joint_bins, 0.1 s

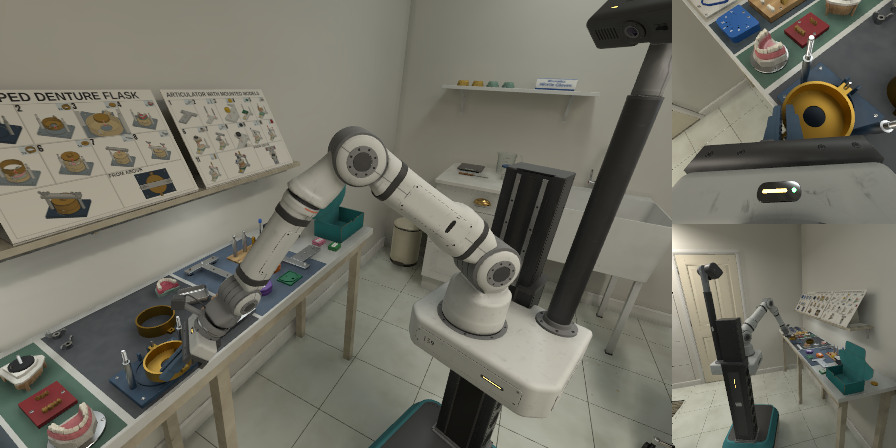R joints 33 48 100 -41 -16 -150, 678 -347 68, 68 -22 -70, -31 -95 -1, 6. Torso joints 527. Base. Camera 774 251 645, -62 -67 -40, -74 67 4

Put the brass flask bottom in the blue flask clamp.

130 132 122 117 129 137 0 128 128 128 128
